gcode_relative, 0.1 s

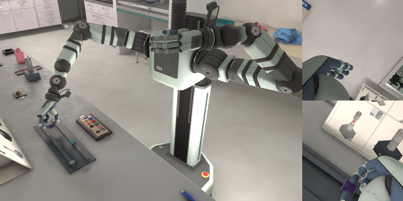R 617 -232 34, 3 36 -93, 100 -9 0, 8, tips 15 24 91, 15 53 92, 5 36 55, -8 34 50. L 420 213 479, 37 -93 -4, -93 -37 -2, 81, tips 13 10 103, 18 -89 104, 3 -89 105, -11 -90 102. Base. Camera 926 651 670, -63 -58 -52, -68 73 0

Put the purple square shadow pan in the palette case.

T1 G91 G1 X-16.1 Y17.4 Z0.8 A0.0 B0.0 C0.0 S0.0
